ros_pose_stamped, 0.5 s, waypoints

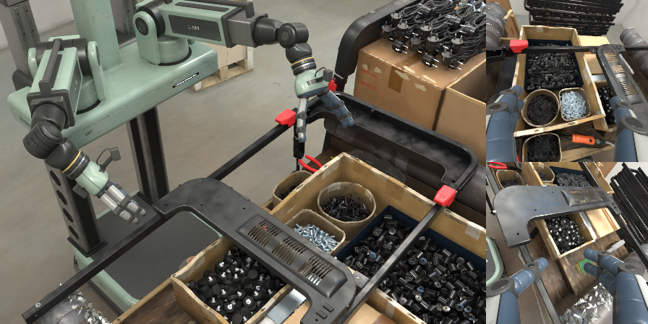R 525 -325 313, 56 38 -74, 82 -40 41, 54, tips 0 -38 145, 12 33 146, -12 33 146. L 682 152 348, 66 -24 -71, -21 -97 13, 126, tips 0 75 145, 12 -74 147, -12 -74 147. Camera 1299 -750 1196, -53 53 -66, 72 70 -2
right_pose: {position: {x: 0.5252, y: -0.3252, z: 0.3126}, orientation: {x: 0.752, y: 0.550, z: 0.364, w: 0.010}}
right_gripper: {position: 0.0539}
right_thumb: {thumb_x: 0.0000, thumb_y: -0.0384, thumb_z: 0.1451}
right_index: {index_x: 0.0115, index_y: 0.0327, index_z: 0.1459}
right_middle: {middle_x: -0.0115, middle_y: 0.0327, middle_z: 0.1459}
left_pose: {position: {x: 0.6823, y: 0.1519, z: 0.3479}, orientation: {x: 0.922, y: -0.073, z: 0.368, w: 0.099}}
left_gripper: {position: 0.1261}
left_thumb: {thumb_x: 0.0000, thumb_y: 0.0751, thumb_z: 0.1455}
left_index: {index_x: 0.0115, index_y: -0.0741, index_z: 0.1465}
left_middle: {middle_x: -0.0115, middle_y: -0.0741, middle_z: 0.1465}

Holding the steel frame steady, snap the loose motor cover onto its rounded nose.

right_pose: {position: {x: 0.4599, y: -0.3905, z: 0.2393}, orientation: {x: 0.553, y: 0.699, z: 0.447, w: 0.084}}
right_gripper: {position: 0.0601}
right_thumb: {thumb_x: 0.0000, thumb_y: -0.0391, thumb_z: 0.1458}
right_index: {index_x: 0.0115, index_y: 0.0383, index_z: 0.1467}
right_middle: {middle_x: -0.0115, middle_y: 0.0383, middle_z: 0.1467}
left_pose: {position: {x: 0.7256, y: -0.0150, z: 0.3002}, orientation: {x: 0.914, y: -0.028, z: 0.403, w: 0.036}}
